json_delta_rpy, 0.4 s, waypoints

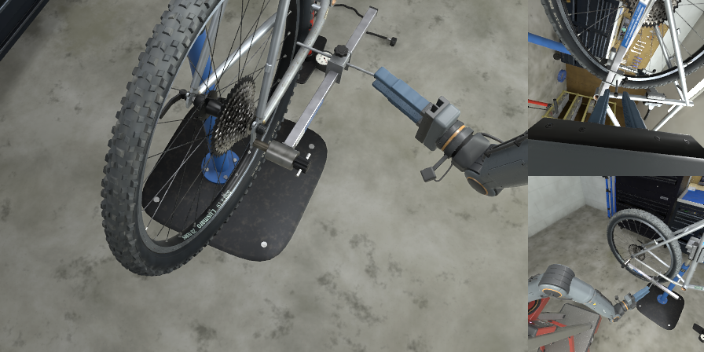R 349 -697 1061, 77 -63 9, 3 17 98, 30. Camera 467 47 2054, 8 -45 -89, -99 -11 -3

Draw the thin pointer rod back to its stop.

{"arm": {"position": {"x": 16.5, "y": -15.7, "z": 2.1}, "rotation": {"roll": 0.0, "pitch": -0.1, "yaw": -0.6}, "grip": 0.17}}
